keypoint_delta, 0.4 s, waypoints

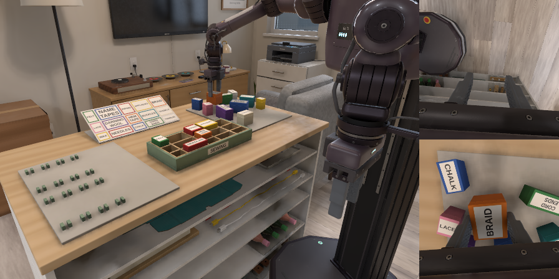R 23 374 1389, 0 100 0, 63 0 78, 54. L 229 299 401, 0 100 0, -72 0 -69, 51. Base. Camera 467, 0 41 91, 100 0 0

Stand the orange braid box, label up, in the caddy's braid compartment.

R503454462492501515508501486 L501500499499500500499501501 B500500500
